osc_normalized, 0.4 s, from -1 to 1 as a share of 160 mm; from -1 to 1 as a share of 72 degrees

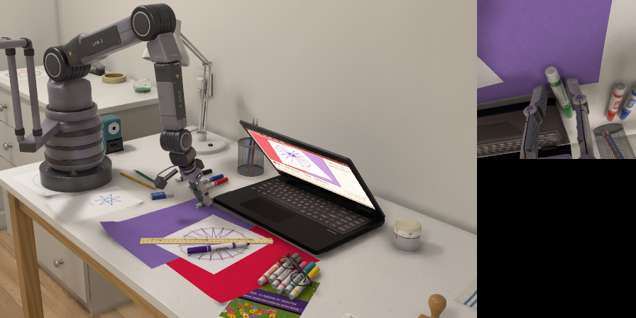R 386 -155 776, 29 32 -90, -76 66 -1, 24. Camera 556 -1588 1432, -5 93 -35, 100 6 2

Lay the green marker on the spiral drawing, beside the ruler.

[-0.001, -0.001, -0.026, 0.000, 0.000, 0.000, 0.48]
